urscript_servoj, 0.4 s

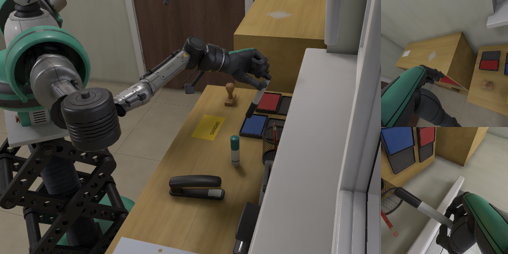R joints -16 94 23 124 32 -52 -10, 547 -417 243, 53 -74 -41, 75 64 -17, 4, tips 18 33 106, 18 60 107, 6 45 63, -10 43 56, -22 42 51. L joints 120 21 -79 95 77 -97 71, 499 -14 375, 0 0 -100, -100 0 0, 96, tips 15 12 123, 21 -106 124, 4 -106 125, -13 -107 122, -28 -104 102. Torso joints 234. Camera 37 -1143 775, 29 75 -59, 90 -42 -9
servoj([-0.2756, 1.6483, 0.3928, 2.1724, 0.5653, -0.9136, -0.1693]) # right
rq_move(244) # right
set_thumb([0.018, 0.033, 0.106]) # right
set_index([0.018, 0.060, 0.107]) # right
set_middle([0.006, 0.045, 0.063]) # right
set_ring([-0.010, 0.043, 0.056]) # right
set_little([-0.022, 0.042, 0.051]) # right
servoj([2.0966, 0.3710, -1.3707, 1.6500, 1.3408, -1.6928, 1.2419]) # left
rq_move(0) # left
set_thumb([0.015, 0.012, 0.123]) # left
set_index([0.021, -0.106, 0.124]) # left
set_middle([0.004, -0.106, 0.125]) # left
set_ring([-0.013, -0.107, 0.122]) # left
set_little([-0.028, -0.104, 0.102]) # left
set_torso([0.234])

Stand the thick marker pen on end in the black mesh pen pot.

servoj([-0.3812, 1.7154, 0.3542, 2.1318, 0.2077, -0.8328, -0.0538]) # right
rq_move(255) # right
set_thumb([0.018, 0.039, 0.103]) # right
set_index([0.019, 0.053, 0.104]) # right
set_little([-0.021, 0.041, 0.052]) # right
